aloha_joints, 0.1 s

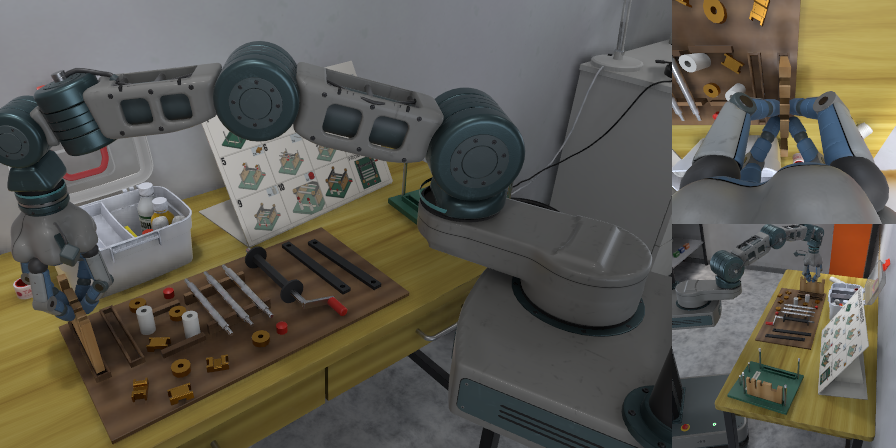R joints 3 -36 67 40 -1 73 11, 679 288 106, 0 0 -100, 93 38 0, 16, tips 0 -16 157, 18 0 157, 0 18 157, -17 0 157. Torso joints 584. Base. Camera 32 637 624, 44 -73 -52, -86 -52 0
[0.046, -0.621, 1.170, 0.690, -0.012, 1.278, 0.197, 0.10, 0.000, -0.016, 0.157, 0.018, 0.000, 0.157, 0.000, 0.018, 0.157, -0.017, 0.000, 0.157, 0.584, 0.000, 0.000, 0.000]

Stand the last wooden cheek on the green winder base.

[0.046, -0.619, 1.123, 0.697, -0.014, 1.318, 0.197, 0.00, 0.000, 0.001, 0.147, -0.009, 0.000, 0.140, 0.000, -0.010, 0.140, 0.011, 0.000, 0.140, 0.584, 0.000, 0.000, 0.000]
